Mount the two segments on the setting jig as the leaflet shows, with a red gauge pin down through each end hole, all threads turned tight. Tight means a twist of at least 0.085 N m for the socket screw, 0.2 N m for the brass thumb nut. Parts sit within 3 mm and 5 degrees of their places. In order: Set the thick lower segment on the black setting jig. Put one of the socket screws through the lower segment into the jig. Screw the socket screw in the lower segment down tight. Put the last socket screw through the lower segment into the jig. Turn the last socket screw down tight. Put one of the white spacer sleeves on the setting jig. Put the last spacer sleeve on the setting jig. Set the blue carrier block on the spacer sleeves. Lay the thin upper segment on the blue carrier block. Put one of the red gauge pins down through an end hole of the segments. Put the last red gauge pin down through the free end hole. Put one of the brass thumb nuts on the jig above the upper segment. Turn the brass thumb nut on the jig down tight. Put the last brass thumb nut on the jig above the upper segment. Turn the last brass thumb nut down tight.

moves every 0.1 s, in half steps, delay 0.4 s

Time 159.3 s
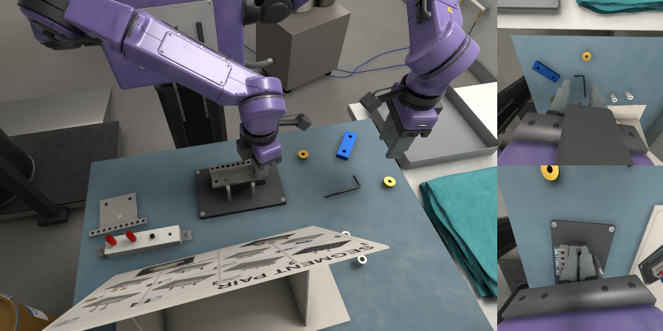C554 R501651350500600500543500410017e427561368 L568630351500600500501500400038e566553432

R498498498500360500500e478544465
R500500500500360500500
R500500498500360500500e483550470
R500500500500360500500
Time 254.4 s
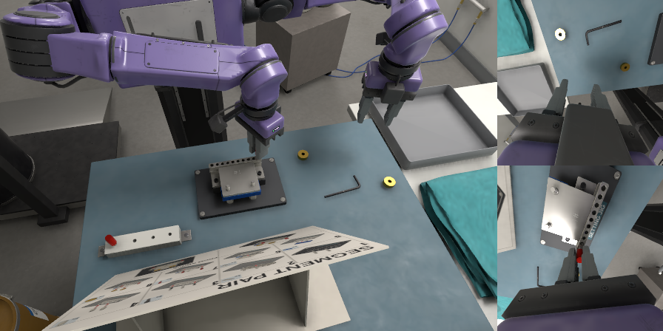C554 R501642358500600500436500576013e418573356 L564630370500600500401500517046e582593450

hold
R500502498
hold
hold
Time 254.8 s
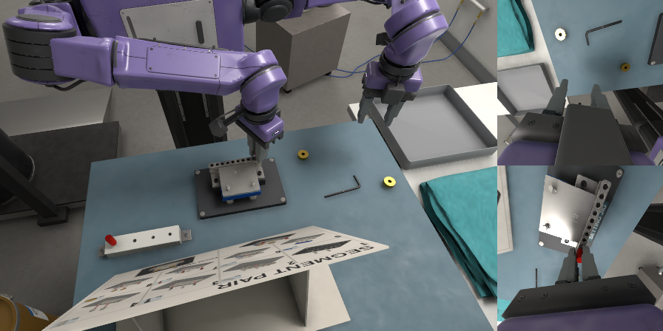C554 R501645358500600500436500576013e418573356 L564630370500600500401500517046e582593450

R500502498500500500512
R500500498
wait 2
R500486502
R500468502e496490503
R489448494e484480501
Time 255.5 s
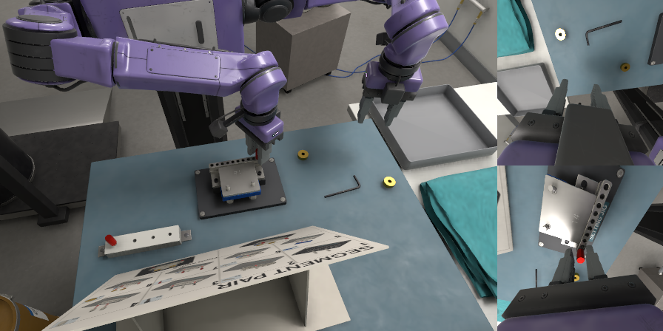C554 R501645357500600501436500577025e418573356 L564630370500600500401500517046e582593450

R471440483e465472498
R441446463500500500503e439474488
R410464444e411482478
R384482428e388494474
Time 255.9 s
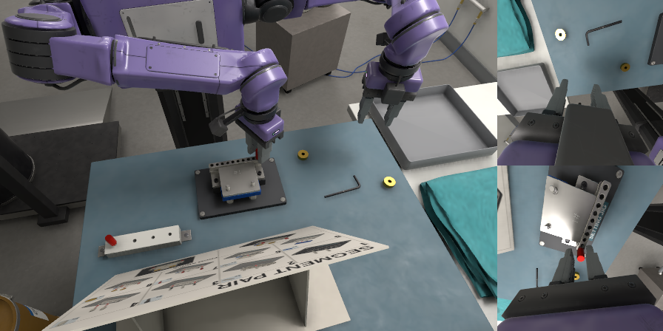C554 R500640357500600500436500577025e417572356 L564630370500600500401500517046e582593450

R371494420e376502476
R366498417e376508484
R366500417e377512492
R367502419498500502500e383514501
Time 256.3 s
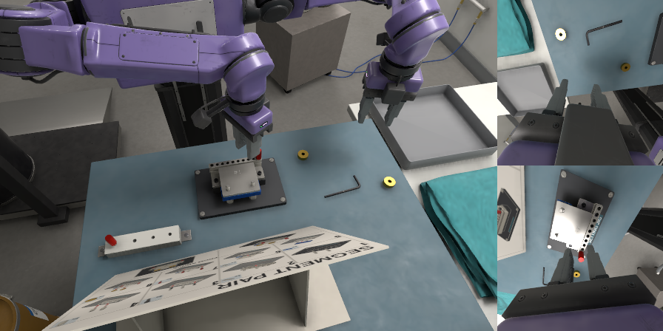C554 R487633349500600500436500577028e404568353 L564630370499600500401499517046e582593450

R364502417e388520507
R364500417e393522514
R364500417e400524519
R369504419e410526521
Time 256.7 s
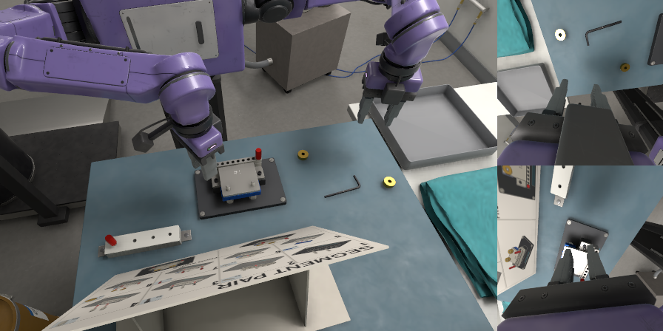C554 R465633335501600500436500577028e382570352 L564630370499600500401499517046e582593450

R376510424e422528521
R396524434e438530518
R421540452e457532511
R452548469
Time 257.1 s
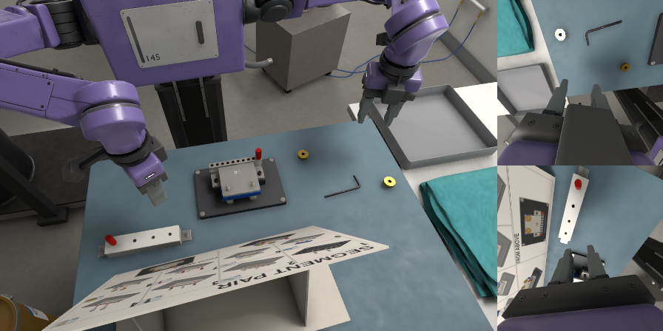C554 R441633321501600500436501576028e364574354 L564630370500600500401499517046e582593450

R477546486
R491534493
hold
hold
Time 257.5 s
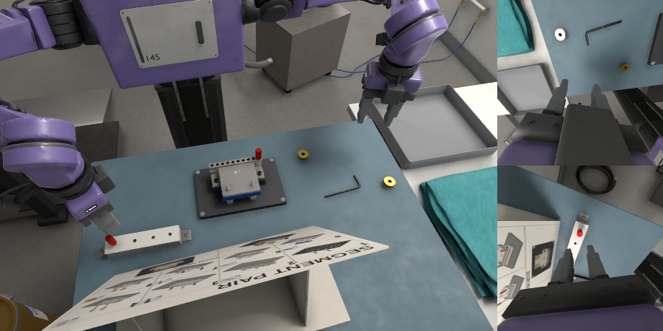C554 R427637312500600500436500576028e356579357 L564630370500600500401500517046e582593450

hold
hold
hold
hold
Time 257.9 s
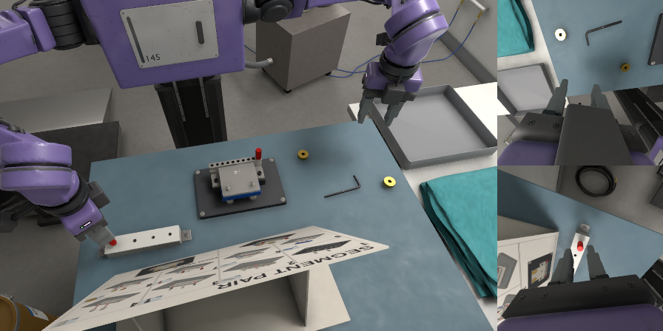C554 R425642311500600500436500576028e355581357 L564630370500600500401500517046e582593450

hold
R500512502
R502524502
R502536502
R502540500
R500538500
R500532500
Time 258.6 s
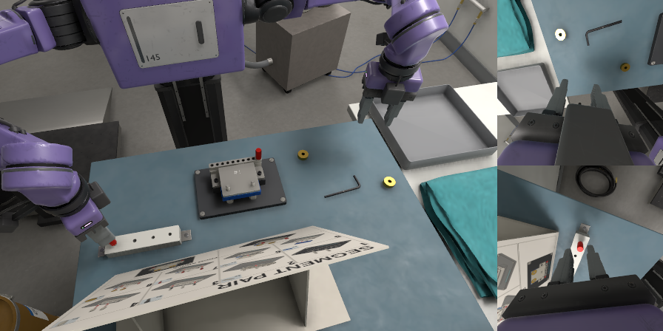C554 R425645311500600500436500577028e355582356 L564630370500600500401500517046e582593450

R500524500
R500516500
R500508500
hold
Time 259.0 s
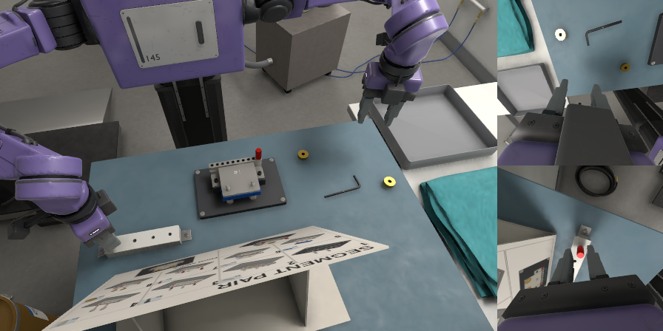C554 R425651311500600500436500576028e355584356 L564630370500600500401500517046e582593450

hold
R500500500500500500472
hold
hold
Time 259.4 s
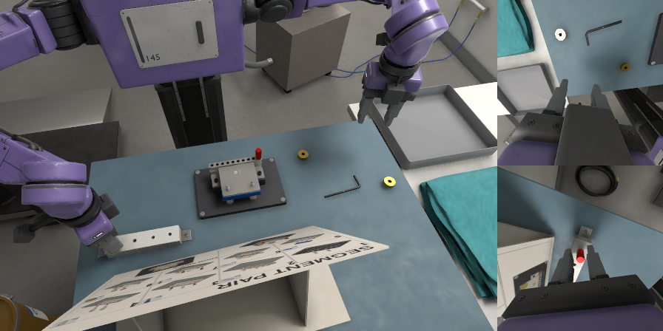C554 R425653311500600500436500576028e356585355 L564630370500600500401500517046e582593450

hold
hold
hold
R500480500e496498503
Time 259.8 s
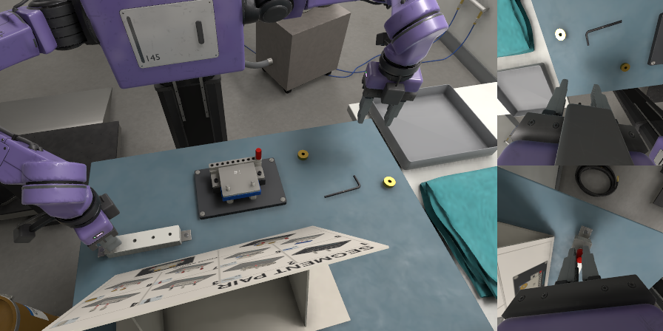C554 R426653311500600500436500576013e356585355 L564630370500600500401500517046e582593450

R500456502e495490505
R505422507
R517402515
R540396534
R564408554
R583434573e544454495
R597458585e553462491
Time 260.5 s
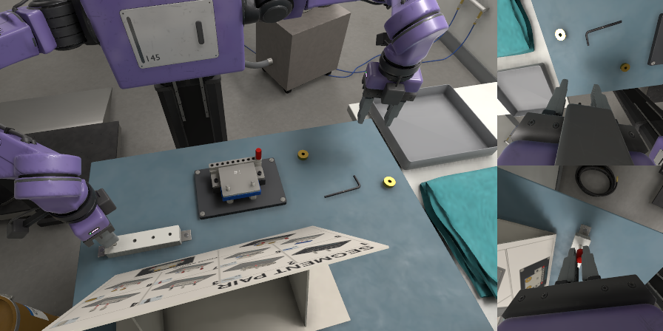C554 R426642312500600499436501577013e355581356 L564630370500600500401500517046e582593450

R602480590e561470488
R605492592502500498500e569470488
R607498592e577474489
R607500592e584476490
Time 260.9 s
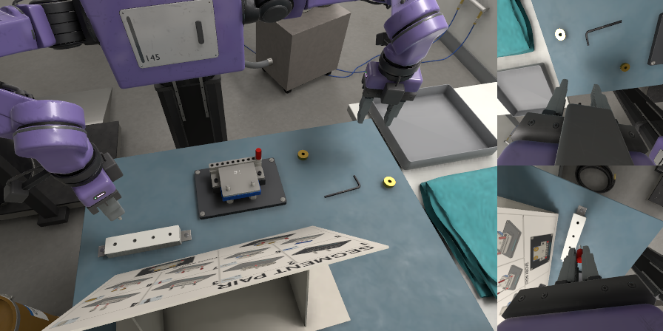C554 R439629323499600499436500577013e362572356 L564630370500600500401500517046e582593450

R602502588e588478493
R595506583e587482498
R578520568e575494498
R559532551e558504496
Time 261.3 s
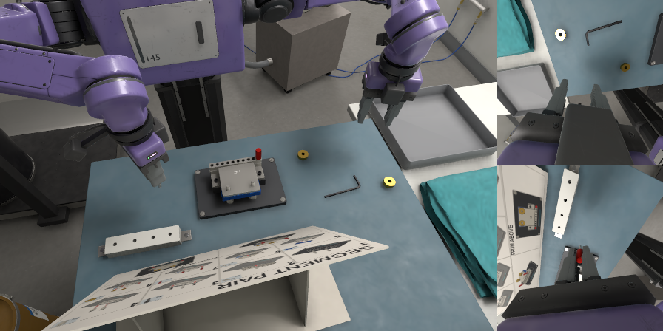C554 R458628338500600500436500577013e375567354 L564630370500600500401500517046e582593450

R533538529e535514492
R514534514
R503522504
hold
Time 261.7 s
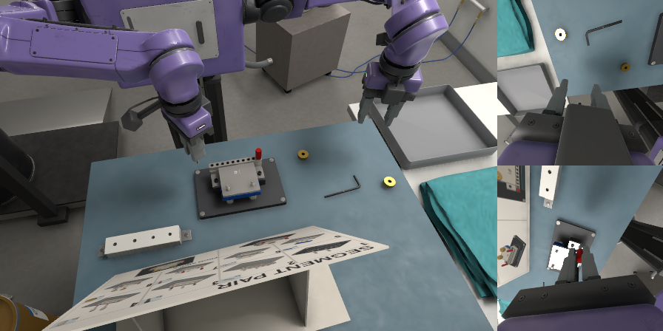C554 R471630350500600500436500577013e389565353 L564630370500600500401500517046e582593450

hold
R500500500
hold
hold
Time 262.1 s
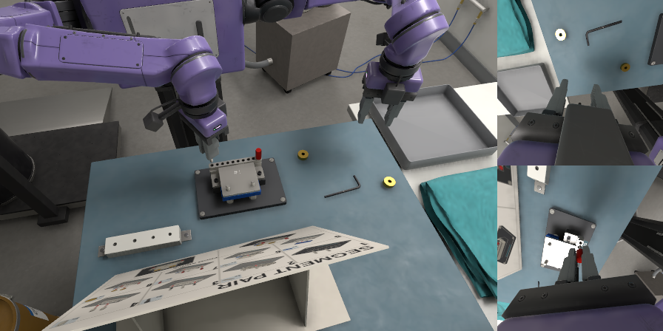C554 R474635353500600500436500577013e391567352 L564630370500600500401500517046e583593450

hold
R498502500
R498506500
R498512500
R498514500
R498514500
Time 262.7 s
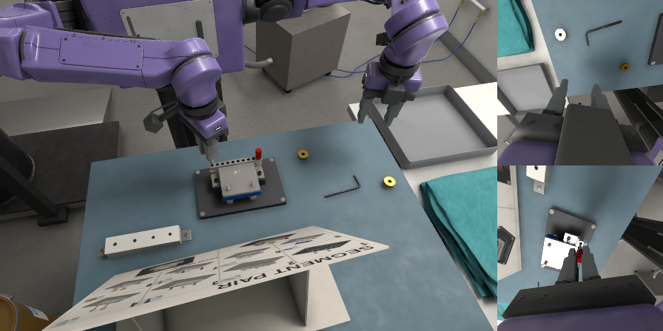C554 R474635353500600500436500577013e391567352 L564630370500600500401500517046e582593450

R500514500
R500514500
R500514500
R500514500
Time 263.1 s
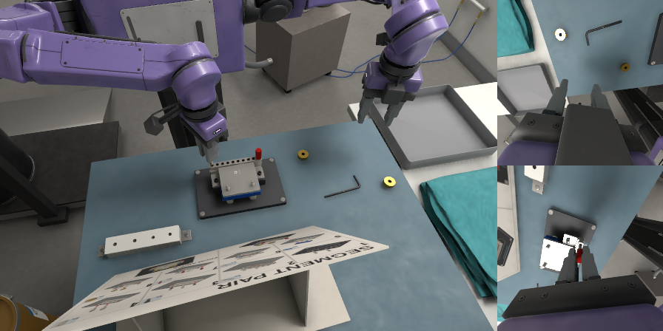C554 R474638353500600500436500577013e391568352 L564630370500600500401500517046e582593450

R500514500
R500514500
R498512500
R500512500
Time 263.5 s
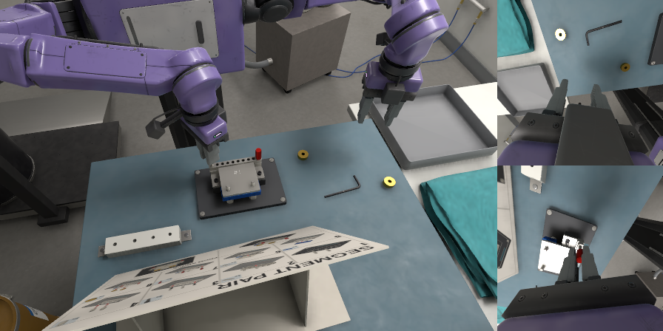C554 R474640353500600500436500577013e391569352 L564630370500600500401500517046e582593450

R500514500
R500514500
R500514500
R500512500
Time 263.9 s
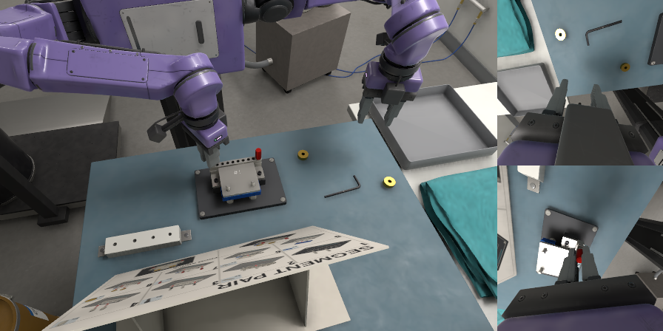C554 R474643352500600500436500577013e392570351 L564630370500600500401500517046e583593450

hold
hold
hold
R500502500500500500512 L484508499500496500500
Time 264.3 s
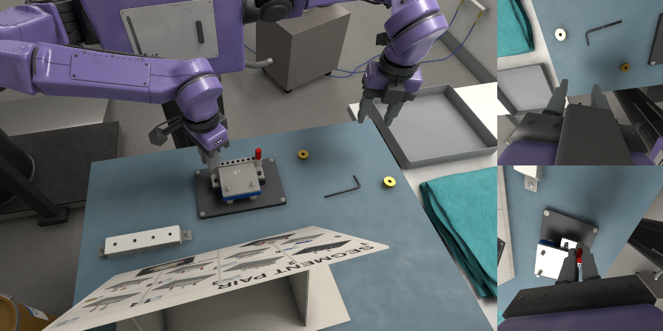C554 R474645353500600500436500577013e392571351 L564630370500600500401500517046e583593450

R498498500 L465518500500488500500
R498480500e496498501 L439530498500478500500
R496458499 L416540498500466500500
R481440495 L396550497500458500500
R460436491500500500505 L384558497500452500500
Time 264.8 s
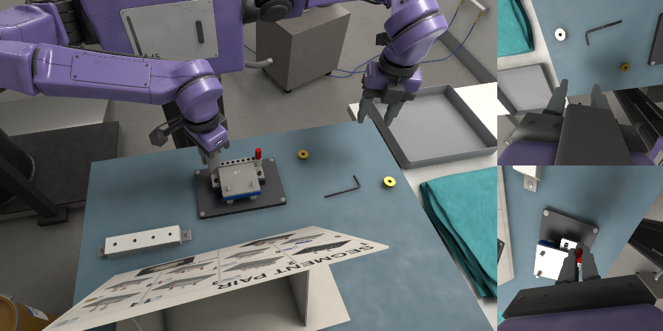C554 R474645353500600500436500577025e392571351 L562631370500600500401500514046e582592449

R422448483e419480514 L388558497500452500500
R389466476e389494517 L398558497500456500500
R365482470e368506524 L418558497498464502500
R355488468e364516533 L441554500498472502500
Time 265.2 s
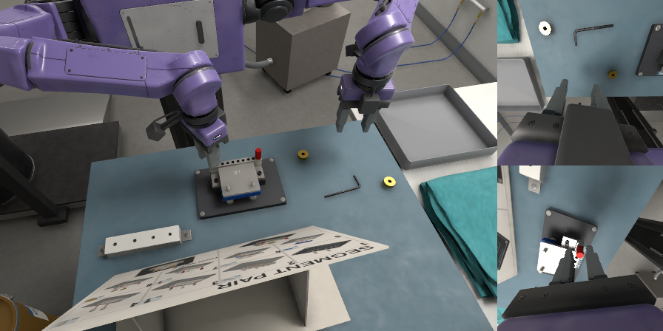C554 R472638352500600500436501577030e388567352 L549638369500600500400500495046e582586445

R353492468e363526543 L465546500498482502500
R355492470e369532552 L484534501
R361494471501500504500e382534558 L496522501
R370494473e398536560
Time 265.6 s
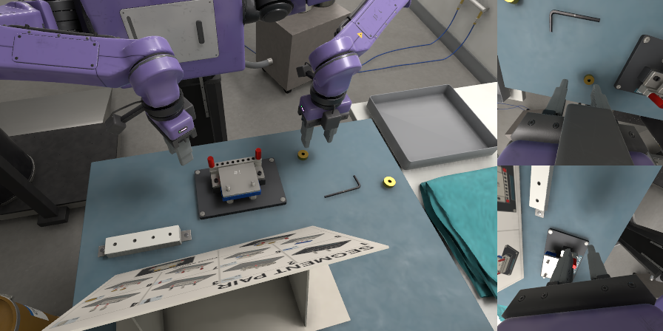C554 R451632347501600499436501577030e367567356 L531649369500600500405500469046e580578435

R389496476 L500502500
R410494481
R435498487
R454498492
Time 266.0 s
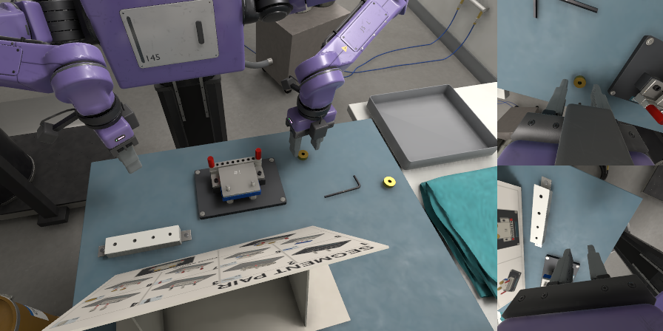C554 R427630342501600500436501577030e346573366 L529654369500600500406500465046e579578433

R475500494
hold
hold
hold
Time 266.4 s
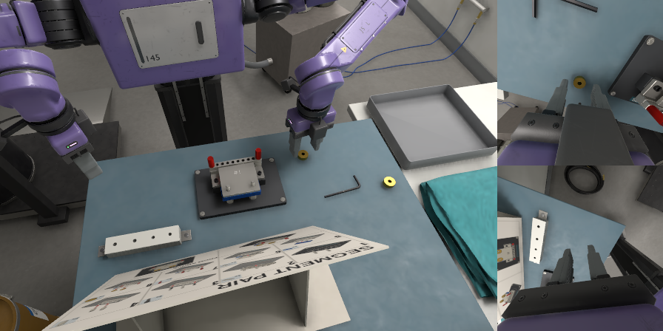C554 R413630340500600500436500577030e337577373 L529654369500600500406500465046e579578433

L500508502
L500518502
L500526502
L500530500
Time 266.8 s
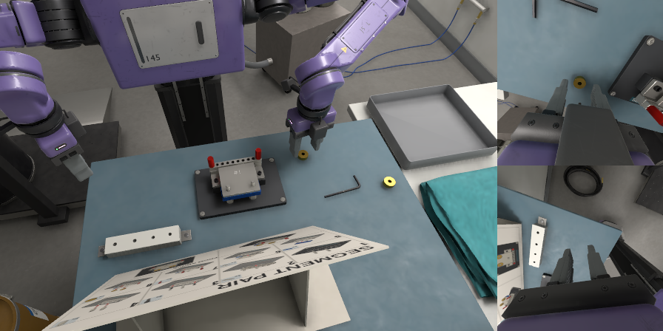C554 R412630339500600500436500577030e336578374 L529654369500600500406500465046e579578433

L500528500
L500524500
L500516500
L500510500
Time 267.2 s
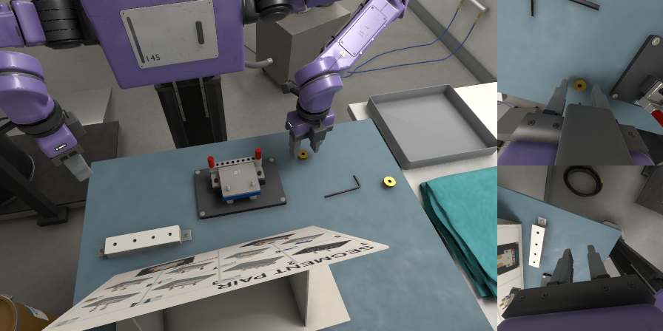C554 R412630339500600500436500577030e336578374 L529658369500600500406500465046e579579432

hold
hold
hold
L500500500500500500460
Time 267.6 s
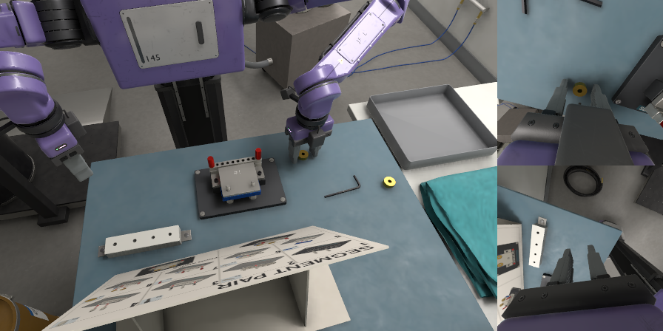C554 R412630339500600500436500577030e336578374 L529661369500600500406500465046e579579431

L500500500500500500460
L500500500500500500464
hold
hold
hold
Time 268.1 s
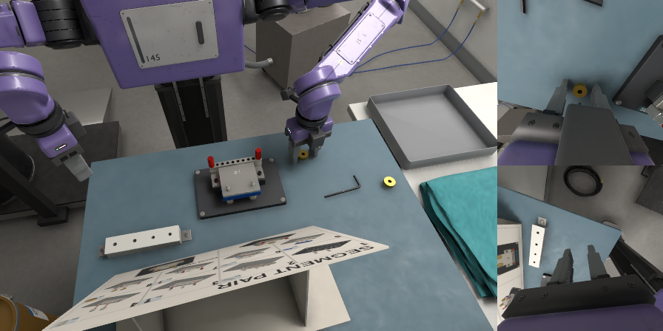C554 R412630339500600500436500577030e336578374 L529661369500600500406500465026e579579431

L498478500
L496454499500498500500
L487420492500492500500e495476507
L475400482500484500500
L452392466500480500500
L429400449500480498500
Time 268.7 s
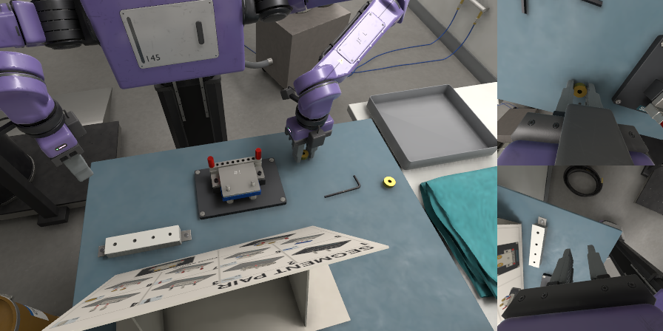C554 R412630339499600500436500577030e336578374 L529657369499600500407499465026e579578431

L406422435500478500500e426408411
L392444425500478500500e416422399
L385468420500478502500e407442392
L383484416498480502500e399458393
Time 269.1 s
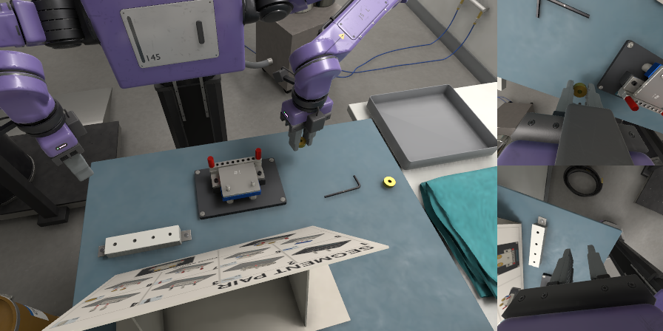C554 R412630339499600500436500577030e336578374 L522641364500600500410500456026e574567427

L383496418498480502500e398474400
L388506424498480500500e400488409
L406520435498484500500
L431534451498488500500
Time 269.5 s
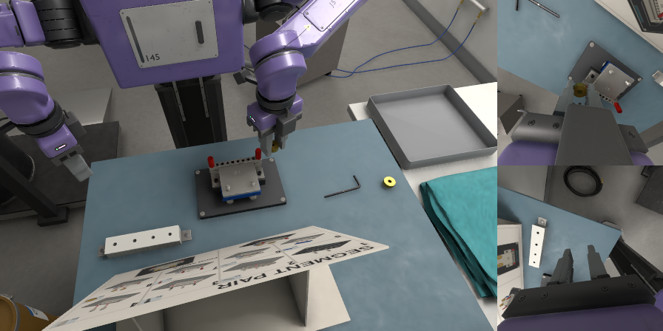C554 R412630339499600500436500577030e336578374 L503633351501600501417501444026e558555409

L461540470
L484538487
hold
L502512500
